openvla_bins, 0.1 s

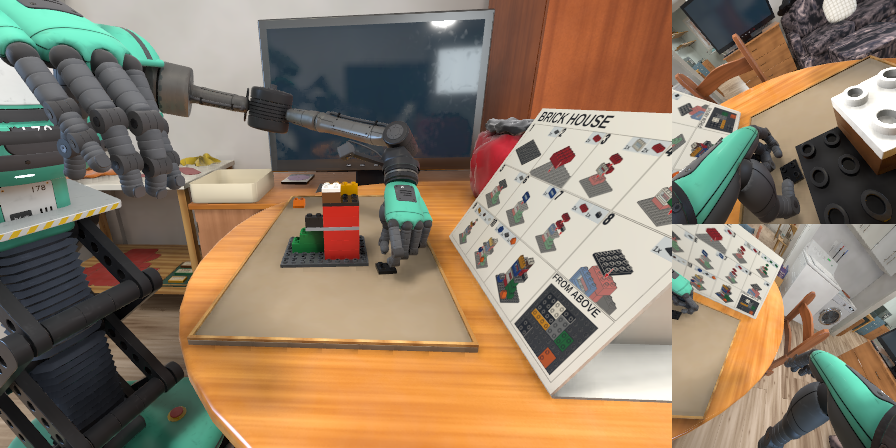R -180 -44 275, 3 94 35, 90 13 -41, 96, tips 15 -12 123, 21 106 124, 4 107 126, -13 107 122, -28 104 102. L 90 64 580, -12 94 31, -8 -32 94, 20, tips 17 -23 107, 17 -71 107, 7 -44 74, -10 -40 66, -22 -39 59. Base. Camera 287, -3 -94 -34

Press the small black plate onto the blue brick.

128 128 128 128 128 128 255 128 128 128 128 128 128 128 128 128 128 128 128 128 128 128 128 128 128 128 128 128 52 128 128 128 128 128 128 128 128 128 128 128 128 128 128 128 128 128 128
